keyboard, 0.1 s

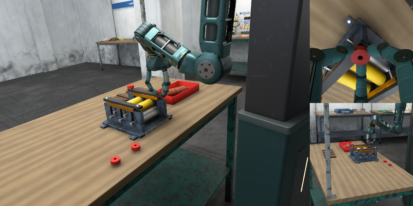R 0 277 850, 0 100 0, -49 0 -87, 24, tips 0 -22 151, 16 9 151, -18 10 151. Base. Camera 411, -3 36 93, 100 9 0

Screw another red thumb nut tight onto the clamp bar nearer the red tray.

> x14 thumb 0 -11 9 index 12 7 15 middle -13 7 15
